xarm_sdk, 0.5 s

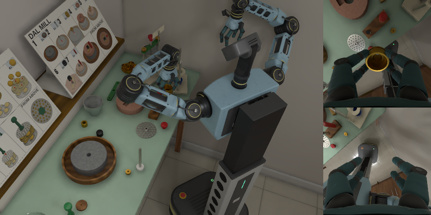R 343 -181 421, 0 1 -100, 9 -100 -1, 65, tips 19 -41 131, 19 41 131, -19 40 131, -19 -41 131. L 343 179 240, 0 0 -100, 0 -100 0, 31, tips 19 23 130, 19 -24 130, -19 -26 130, -19 26 130. Base. Camera -653 842 1386, 57 -37 -73, -50 -87 4
right.set_servo_cartesian([342.6, -180.9, 420.6, -179.7, -0.2, 5.1])
right.set_gripper_position(494)
right.move_thumb(18.6, -40.5, 130.9)
right.move_index(18.6, 40.6, 130.9)
right.move_middle(-18.6, 40.4, 130.6)
right.move_ring(-18.6, -40.7, 130.7)
left.set_servo_cartesian([343.5, 178.8, 240.2, -179.9, -0.1, 0.0])
left.set_gripper_position(235)
left.move_thumb(19.4, 23.2, 129.5)
left.move_index(18.6, -23.9, 130.1)
left.move_middle(-18.6, -25.6, 130.5)
left.move_ring(-18.6, 26.0, 130.3)
base.move(0.0, 0.0, 0.0)

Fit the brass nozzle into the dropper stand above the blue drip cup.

right.set_servo_cartesian([342.1, -181.5, 420.7, -179.8, -0.2, 5.1])
right.set_gripper_position(496)
right.move_thumb(18.6, -40.7, 130.9)
right.move_index(18.6, 40.8, 130.9)
right.move_middle(-18.6, 40.2, 130.6)
right.move_ring(-18.6, -40.1, 130.8)
left.set_servo_cartesian([343.0, 178.3, 241.4, -179.9, -0.2, 0.0])
left.set_gripper_position(120)
left.move_thumb(17.0, -3.3, 119.0)
left.move_index(21.6, 21.9, 101.1)
left.move_middle(-15.6, 22.4, 98.5)
left.move_ring(-15.6, -22.0, 99.3)
base.move(21.6, -11.2, -11.5)
